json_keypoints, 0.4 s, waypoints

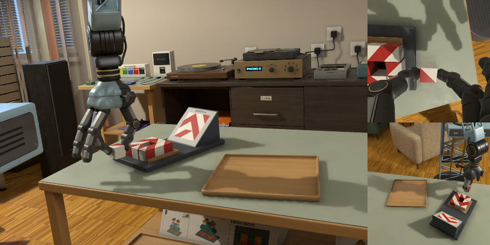R 597 0 74, -3 2 -100, -86 51 3, 28, tips 0 -27 176, 30 100 173, 0 24 178, -30 100 174. Camera -309 -526 380, 91 33 -25, 32 -94 -9
{"arm": {"points": [600.6, -1.6, 193.7, 617.6, -12.0, 72.9, 576.5, 12.6, 74.6], "thumb": [0.0, -27.4, 175.6], "index": [30.3, 99.9, 173.2], "middle": [0.0, 23.8, 177.7], "ring": [-30.3, 100.3, 173.8]}}

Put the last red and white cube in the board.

{"arm": {"points": [600.0, -2.1, 187.9, 611.3, -8.1, 67.5, 582.5, 8.7, 68.5], "thumb": [0.0, -22.9, 174.6], "middle": [0.0, 17.8, 176.3], "ring": [-30.3, 99.9, 174.0]}}
